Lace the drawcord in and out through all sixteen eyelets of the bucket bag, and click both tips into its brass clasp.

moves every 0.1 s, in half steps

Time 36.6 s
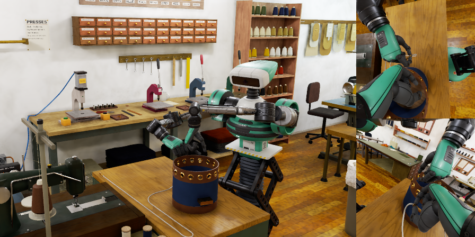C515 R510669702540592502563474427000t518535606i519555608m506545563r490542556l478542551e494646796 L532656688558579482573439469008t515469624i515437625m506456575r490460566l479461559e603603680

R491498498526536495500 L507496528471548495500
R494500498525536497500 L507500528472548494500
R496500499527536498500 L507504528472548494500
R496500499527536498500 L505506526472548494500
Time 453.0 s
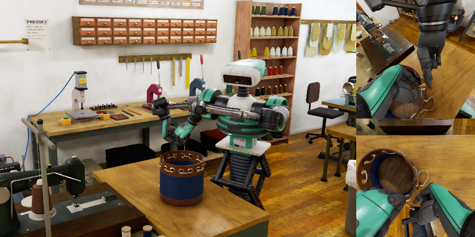C515 R505651713585552489447585493008t515530625i515563626m506544572r490541565l479539559e474628802 L510652703516591539594474523000t515462624i516443625m506455563r490458556l478459551e609612683

R474484501496496502500 L502490501506500502500
R477486497491486506500 L506470502519498505500
R479490494486476509500m500500501 L510448503533498510500
R479490491482470511500 L514428508545498514500
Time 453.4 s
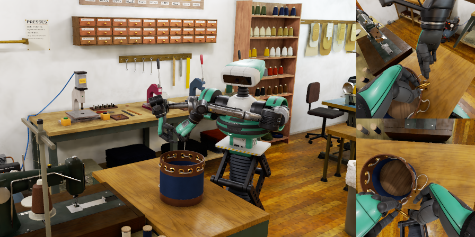C515 R500648713584554493446583486008t515530625i515563626m506544574r490541566l478539560e474627802 L511647704513587547594474521000t515462624i516443625m506455563r490458556l478459551e612613682

R476490492478466513500 L514418511549500515500
R476490492478464513500 L513414512551502516500e516518492
R475490493479462514500 L512414514551502516500
R473488492479464514500 L510414513552502514500
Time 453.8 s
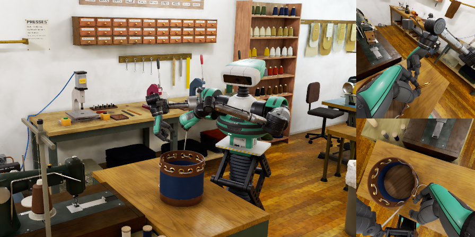C515 R494646711578562506446572456008t515530625i515563626m506544574r490541566l478539560e474626800 L513627708504563577597480512000t515462624i516443625m506455563r490458556l478459551e616618680

R474490491478464513500 L509418512552504514500
R476490492478464513500 L509418512552506514500
R476490492479464514500 L506418512552506514500e493526502
R476488492479466514500 L504416511551506516500t503488496r500499499
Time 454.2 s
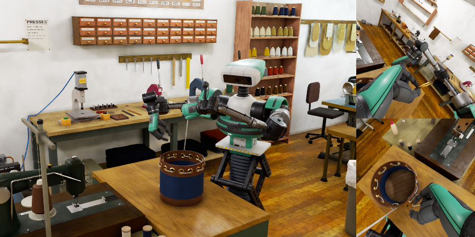C515 R488644710568571516455558432008t515530625i515563626m506544574r490541566l478539560e475626799 L515608711501530595599488502000t515462624i516443625m506455563r490458556l478459551e615624680

R476490492479466514500e500492497 L505416514551508516500e473544512
R476490495479464514500 L503418512551510516500e461556521
R475490496479466514500 L502420511551510516500e462550524
R479490494480468513500 L502416511546510515500
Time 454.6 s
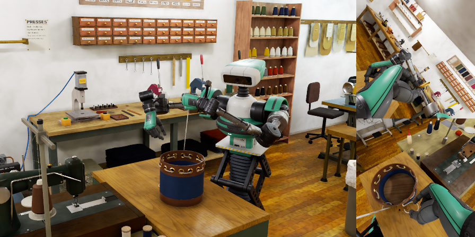C515 R482642708556581520469542415008t515530625i515563626m506544574r490541566l478539560e475625798 L516589713506495600600501494000t516462624i516444625m506455563r490457556l478459551e609633684

R481492495484472511500 L505410514540508513500
R490494497491484506500 L508400513525506507500
R498496499496494502500 L509396512510502503500
L507414510
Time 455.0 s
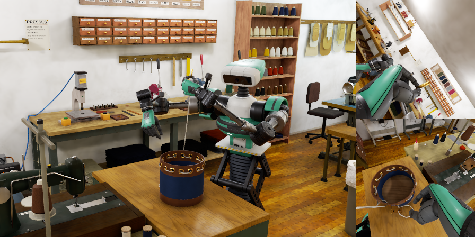C515 R479641708549585521479534408008t515530625i515563626m506544574r490541566l478539560e475625797 L517567715511476596599509491000t516462624i516444625m506455563r490457556l478459551e603630686

R502500501 L507444508e497460498
L502472504
hold
hold
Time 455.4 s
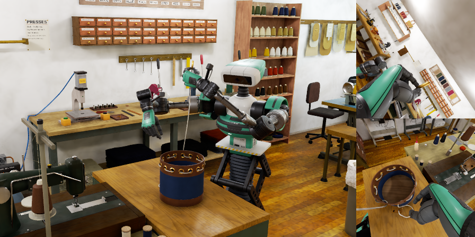C515 R480641708549585521480534408008t515530625i515563626m506544574r490541566l478539560e475625797 L518560716511476596599509491000t516462624i516444625m506455563r490457556l478459551e602624686

hold
L502500501
hold
hold
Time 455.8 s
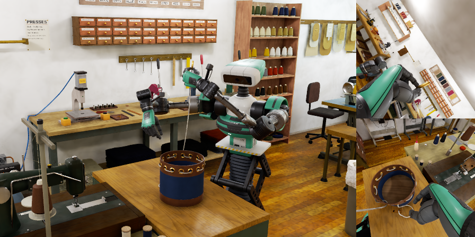C515 R480641708549585521479534408008t515530625i515563626m506544574r490541566l478539560e475625797 L518560716511476596599509491000t516462624i516444625m506455563r490457556l478459551e602625686

hold
hold
hold
hold
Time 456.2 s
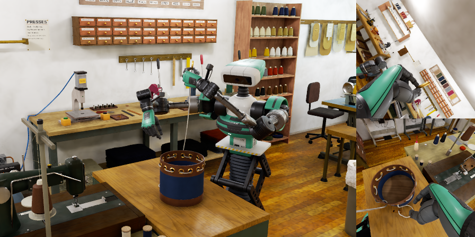C515 R480641708549585521479534408008t515530625i515563626m506544574r490541566l478539560e475625797 L518560716511476596599509491000t516462624i516444625m506455563r490457556l478459551e602625686

hold
hold
hold
R502504501498498503500 L503512500490496503500
R503510502495496504500 L506526499481492508500
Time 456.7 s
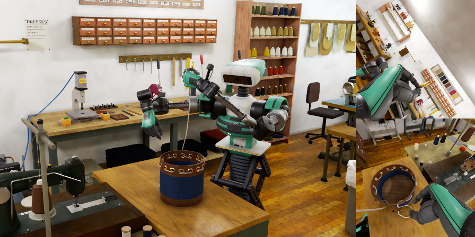C515 R480642708547586520480533408008t515530625i515563626m506544574r490541566l478539560e475625797 L518562716509480598599510493000t516462624i516444625m506455563r490457556l478459551e603625686

R504518505492492507500 L507546500469488514500
R504524508490488510500 L508560503460484517500
R504530508486484512500 L510568507453482519500
R504532508486484512500 L512568511449484521500
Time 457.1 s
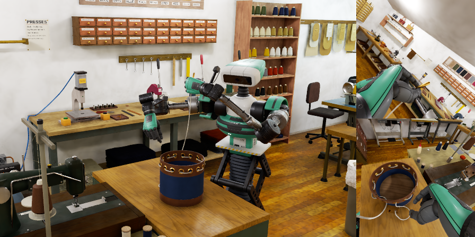C515 R480648709539590517487524404008t515530625i515563626m506544574r490541566l478539560e474628802 L519576717498511599598522499000t516462624i516444625m506455563r490457556l478459551e608627683

R504534508486486512500 L510566513449486521500e536508485
R504534508487486510500 L508566513449486521500e539506485
R504534508487486510500 L506568512449486521500e541508486
R504532508486486512500 L508566513449488521500
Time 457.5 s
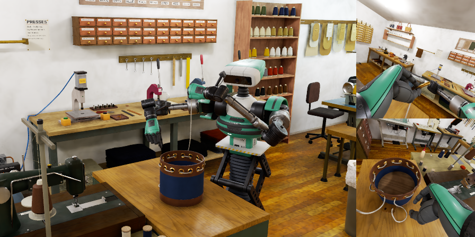C515 R480654710531594512494515401008t515530624i515563626m506544574r490541566l478539560e474631808 L520590719486542590594535499000t516462624i516444625m506455563r490457556l478459551e617629680

R504532508488486513500 L508566513449488521500
R507532508488484513500 L508566513449490521500
R507534508487486510500 L506566512450492520500
R505534506487486510500 L506566512450492520500
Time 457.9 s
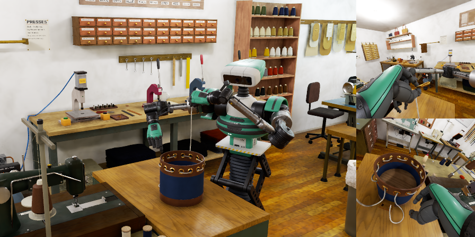C515 R481663712521598505505504400008t515530625i515563626m506544574r490541566l478539560e475633814 L521607721469571564587548489000t516462624i516444625m506455563r490457556l478459551e624632678

R505534506488486513500 L504568511447494520500e538502493
R507534508488486513500 L504568511447496520500
R507534508486488512500 L504568511447496520500
R505534506486488512500 L506572509447498520500
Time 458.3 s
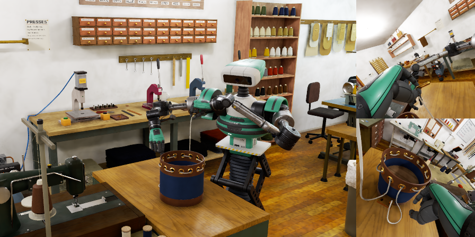C515 R482670713511599497515495401008t515530625i515563626m506544574r490541566l478539560e475634820 L521623722456584531580553472000t516462624i516444625m506455563r490457556l478459551e632633677

R507534508486488512500 L504572508447500520500
R508536506488488513500 L502574507447500520500
R508538506488488513500 L504574505449502521500
R508538506488488513500 L505574504447504520500
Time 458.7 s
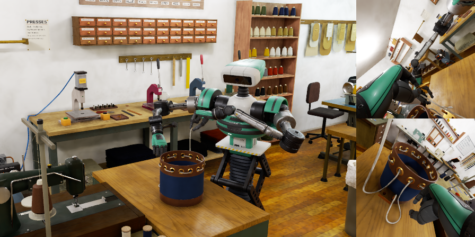C515 R483678713502599488525488404008t515530625i515563626m506544574r490541566l478539560e477635825 L522638722443582499572549451000t516462624i516444625m506455563r490457556l478459551e637637677

R507536508486488515500 L505574504448506519500
R507536508486488515500 L505572504448508519500
R508538509486490515500 L506572502447510517500
R507538508486490515500 L507572500447510517500
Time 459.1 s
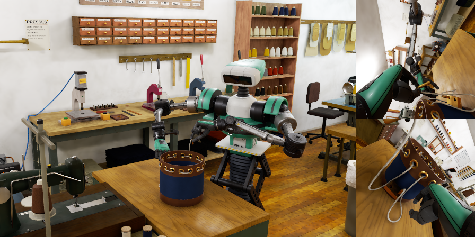C515 R484685715494598479533483407008t515530624i515563626m506544574r490541566l478539560e478635830 L522652722433570476564537432000t516462624i516444625m506455563r490457556l478459551e642643679

R507536508486490515500 L509572502447510517500t501488496
R507536508488490513500 L510570500447510517500
R510534507488490513500 L511568498448510516500
R507534508488492516500 L512566497449510514500
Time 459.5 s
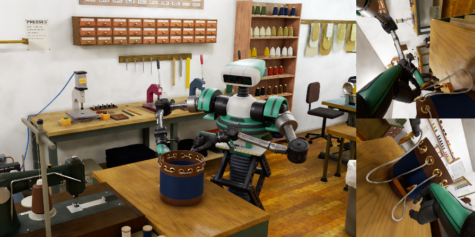C515 R485694716484593468543477413008t515530624i515563626m506544574r490541566l478539560e479635833 L524668721422545456554511416000t515462624i516444625m506455563r490457556l478459551e647651682

R505528506490494513500 L502562494459508511500
R505518504494496508500 L487556490471506508500
L468548486485504504500
R500502500499498502500 L456542482
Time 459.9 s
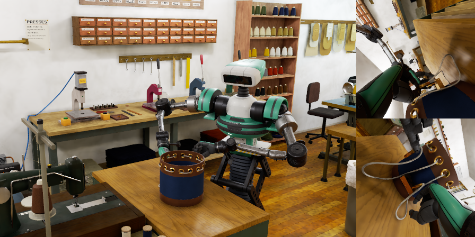C515 R486697716480591464546477415008t515530624i515563626m506544574r490541566l478539560e479635834 L522678719418533452550498413000t515462624i516444625m506455563r490457556l478459551e648658685

L450530480
L452520484
L460510487
L467504490
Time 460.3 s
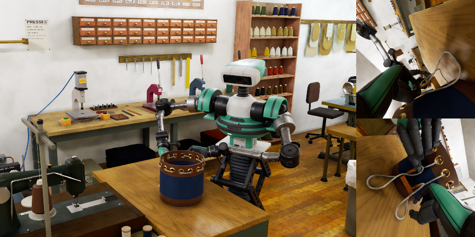C515 R486697716480591464547477415008t515530624i515563626m506544574r490541566l478539560e479635834 L511683715419533452550498413000t515462624i516444625m506455563r490457556l478459551e639659686

L480500493
hold
hold
hold
hold
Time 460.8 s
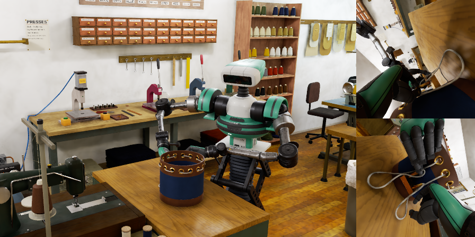C515 R486697716480591464547477415008t515530624i515563626m506544574r490541566l478539560e479635834 L509683715418533452550498413000t515462624i516444625m506455563r490457556l478459551e637659686

hold
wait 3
L499500502502498504500
L497504500505496506500
L499506502505496506500
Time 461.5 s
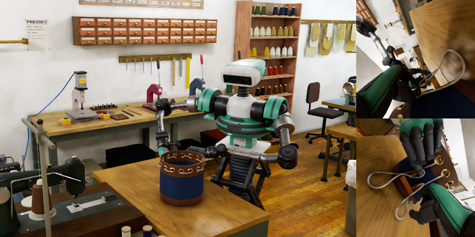C515 R486697716480591464547477415008t515530624i515563626m506544574r490541566l478539560e479635834 L509684715418532452551502414000t515462624i516444625m506455563r490457556l478459551e638661687

L500506500
L500508500
L500508500
L500508500
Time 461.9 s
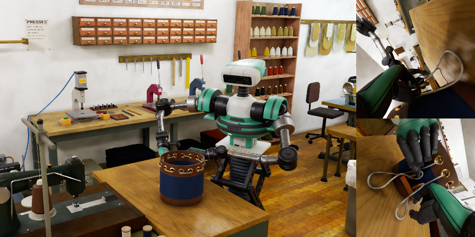C515 R486697716480591464547477415008t515530624i515563626m506544574r490541566l478539560e479635834 L509685715418531451552502414000t515462624i516444625m506455563r490457556l478459551e638664689

L500508500
hold
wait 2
Lt501494498i501506498
Lt501500500i500501500
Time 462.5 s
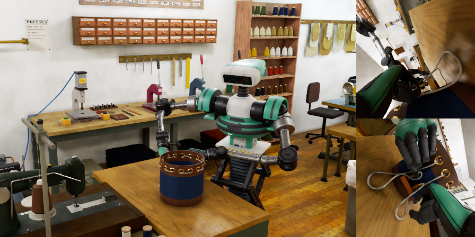C515 R486697716480591464547477415008t515530625i515563626m506544574r490541566l478539560e479635834 L509686715418531451552502414000t515462624i516443625m506455563r490457556l478459551e639664689

Lt500501500i500499500
Lt500502500i500498500
Lt500502500i500498500
Lt500503500i499497500
L500500500t500504500i499496500
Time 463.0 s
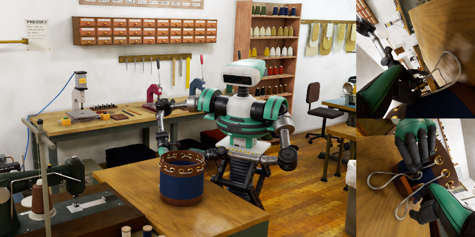C515 R486697716480591464547477415008t515530624i515563626m506544574r490541566l478539560e479635834 L509686715418531451552502415003t514465624i516440625m506455563r490457556l478459551e639665689

Li499497500m500501503r500502502l500501502
Lt501503500i500498500m500500504r500501504l500501503
Lm500503506r500502507l501503504
Lm500500507r500501506l501501505
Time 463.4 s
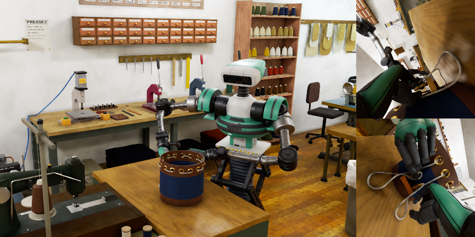C515 R486697716480591464547477415008t515530624i515563626m506544574r490541566l478539560e479635834 L509686715418531451552502414007t515469624i515437625m506456567r490458559l478460554e639665689

Lm500500505r500500504l500500503
L506496502m500499504r500500502l500500503
L514494508r500500502
R498494499500502497500 L520492513m500500502l500500502
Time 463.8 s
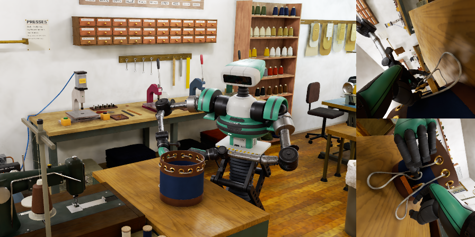C515 R486697716480591464547477415008t515530624i515563626m506544574r490541566l478539560e479635834 L510686716418531451552502414008t515469624i516437625m506457572r490459564l479461558e640665689

R494484498501504496500 L524490515502500501500m500500502r500500502l500500502
R493460500503508490500 L526486522502498501500r500501501
R502430501506510482500 L528482529500492500500e518516513
R527416508508506473500 L527480531500488500500e511522518
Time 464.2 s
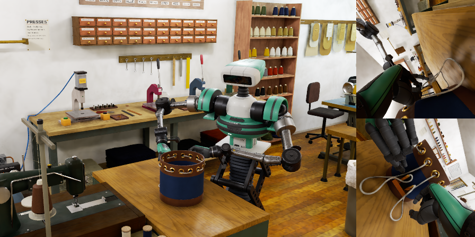C515 R485689716486593467541475412008t515530625i515563626m506544574r490541566l478539560e479633835 L515683720419531450554503416008t515469624i516437625m506457574r490460566l478461560e644667691

R561422516508500466500 L522482524498486499500
R581442516505494466500 L516488515498486496500
R580464508502490471500 L511492508499488494500
R558488499500492480500 L505494504
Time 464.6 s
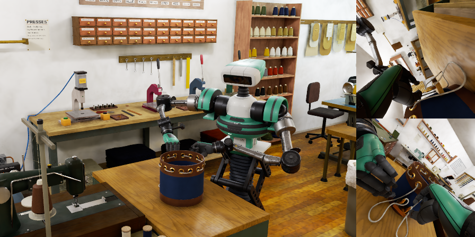C515 R501676719508595470537469412008t515530624i515563626m506544574r490541566l478539560e480629837 L520680723425533442562501421008t515469624i516437625m506457574r490460566l478461560e644670694

R530510497501496488500 L500496503500498497500
R510516497
R501508498498500499500
hold
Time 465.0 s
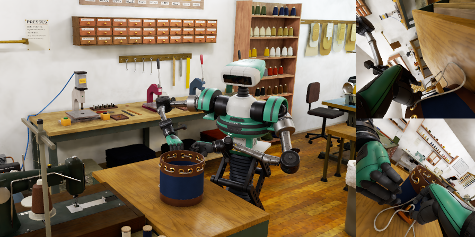C515 R505678719514595470537468413008t515530624i515563626m506544574r490541566l478539560e479631836 L520680724426534441562500422008t515469624i516437625m506457574r490460566l478461560e643670694

hold
R500500500
R500504500
R502510501500498500500
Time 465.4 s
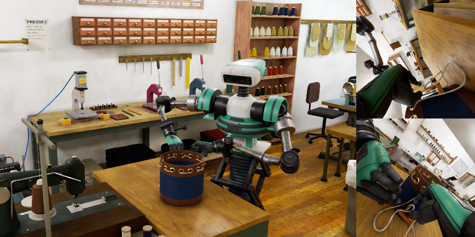C515 R505678719513594470537467413008t515530624i515563626m506544574r490541566l479539560e479631836 L520680724426534441562500422008t515469624i516437625m506457574r490460566l478461560e643670694

R502512501
R500514500
R500514500
R500514500
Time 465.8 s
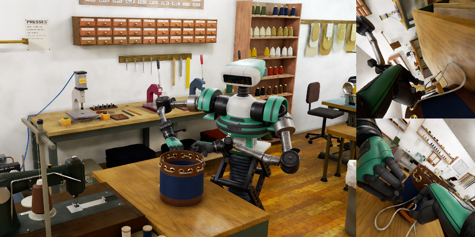C515 R505681719514594470538467413009t515530624i515564626m506544574r490541566l478539560e479632836 L520680724426534441562500422008t515469624i516437625m506457574r490460566l478461560e643670694

R502516501
R502518501502500501500i500499499
R500520503
R499520502i500497499
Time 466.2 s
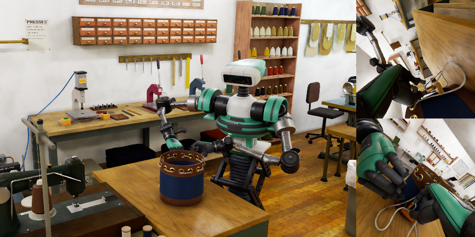C515 R505683719513594470538467414010t515530624i515565626m506544574r490541566l478539560e479632836 L520680724426534441562500422008t515469624i516437625m506457574r490460566l478461560e643670694

R499518502
Ri501496499
Ri501495499
Ri501494499
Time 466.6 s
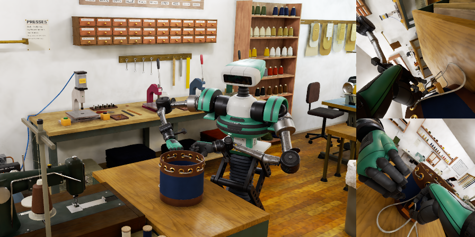C515 R505684718513594469538466414010t515530625i515566625m506544574r490541566l479539560e479633836 L520680724426534441562500422008t515469624i516437625m506457574r490460566l478461560e643670694

hold
Ri501493499
Ri501493499
R500504503i501492499
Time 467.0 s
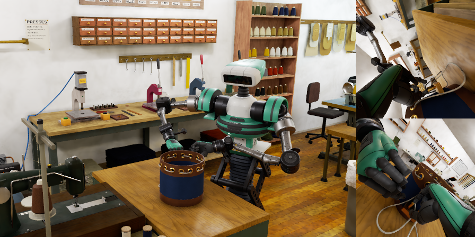C515 R505684718513594469538466414010t515530625i515566626m506544574r490541566l479539560e479633836 L520680724426534441562500422008t515469624i516437625m506457574r490460566l478461560e643670694

R500492503
R500486503
R500480500
R500474500i500498499
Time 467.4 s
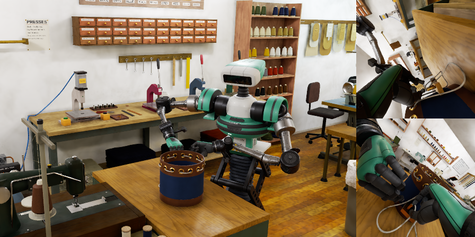C515 R505681719513595470538467413006t515530625i516558625m506544574r490541566l479539560e479632836 L520680724426534441562500422008t515469624i516437625m506457574r490460566l478461560e643670694

R500472500i499503501
R500482500i499505501
R500492500
hold
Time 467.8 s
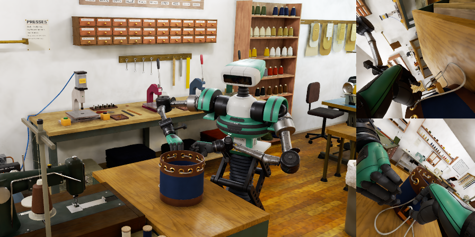C515 R505677719513595470538468413008t515530625i515562625m506544574r490541566l478539560e479631836 L520680724426534441562500422008t515469624i516437625m506457574r490460566l478461560e643670694

hold
R487504498
R474508495
R465510493
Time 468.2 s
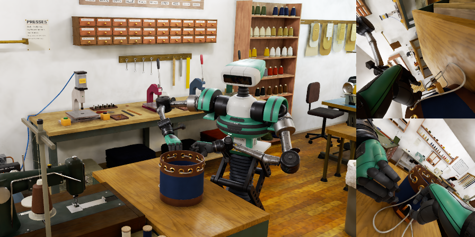C515 R502678718513595470538468413008t515530625i515562625m506544574r490541566l479539560e479631836 L520680724426534441562500422008t515469624i516437625m506457574r490460566l478461560e643670694

R464510495
R475514496
R487516498e498498496
R496518499
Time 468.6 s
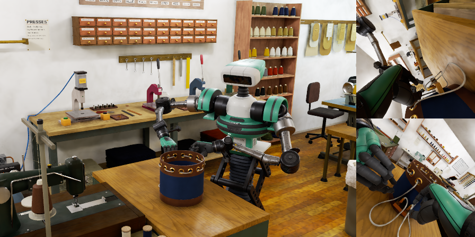C515 R497681717514595471538468413008t515530625i515562625m506544574r490541566l479539560e479632835 L520680724426534441562500422008t515469624i516437625m506457574r490460566l478461560e643670694

R497516500
R502516501
R502516501
R502518501
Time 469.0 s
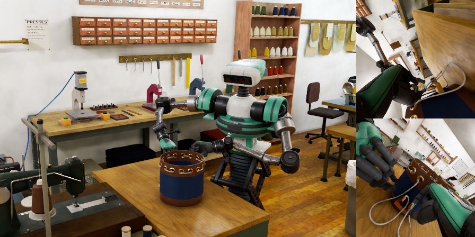C515 R497683717513594470538467414009t515530625i515564626m506544574r490541566l479539560e479632834 L520680724426534441562500422008t515469624i516437625m506457574r490460566l478461560e643670694

R499520502
hold
R502512501
R502500501503500500500
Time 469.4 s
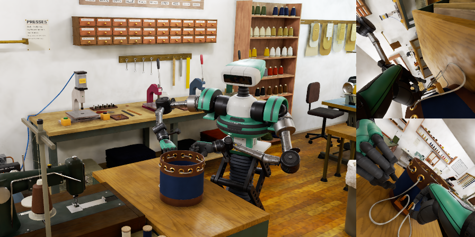C515 R497684717513594469538466414010t515530625i515566626m506544574r490541566l479539560e479633834 L520680724426534441562500422008t515469624i516437625m506457574r490460566l478461560e643670694

R500490503i501496499
R499482502
R500478500
R503482500
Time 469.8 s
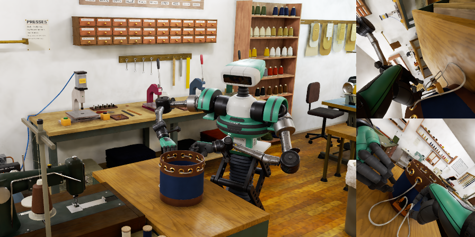C515 R496680717514594470538467413008t515530624i516562625m506544574r490541566l478539560e479631835 L520680724426534441562500422008t515469624i516437625m506457574r490460566l478461560e643670694

Ri499501500
R500498500
hold
hold
hold
